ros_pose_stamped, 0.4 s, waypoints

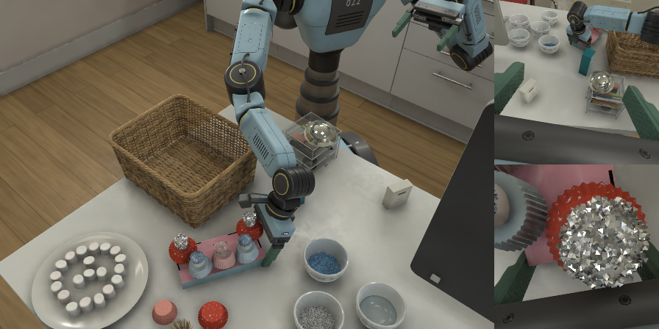R 576 -487 16, -1 -36 -93, -100 5 0, 94. L 365 28 346, 41 -85 -34, -91 -41 -8, 110. Camera 1140 -743 913, -65 26 -71, 37 93 0
right_pose: {position: {x: 0.5759, y: -0.4870, z: 0.0161}, orientation: {x: 0.677, y: -0.712, z: 0.130, w: 0.133}}
right_gripper: {position: 0.0941}
left_pose: {position: {x: 0.3651, y: 0.0279, z: 0.3465}, orientation: {x: 0.675, y: -0.464, z: 0.498, w: 0.285}}
left_gripper: {position: 0.1100}

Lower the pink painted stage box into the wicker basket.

right_pose: {position: {x: 0.5759, y: -0.4869, z: 0.0175}, orientation: {x: 0.677, y: -0.712, z: 0.130, w: 0.133}}
right_gripper: {position: 0.0884}
left_pose: {position: {x: 0.3651, y: 0.0277, z: 0.3464}, orientation: {x: 0.675, y: -0.464, z: 0.498, w: 0.285}}
